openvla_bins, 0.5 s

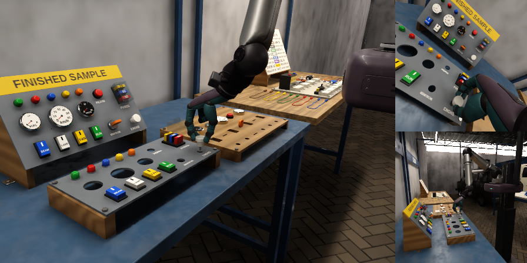R 8 12 800, -4 94 33, -82 -22 53, 19, tips 16 28 124, 24 62 126, 6 63 125, -10 43 56, -22 41 51. Base. Camera 335, 4 -94 -33

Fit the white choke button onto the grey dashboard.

128 131 129 128 128 128 11 128 128 128 128 128 128 128 128 128 128 128 128 128 128 128 128 128 128
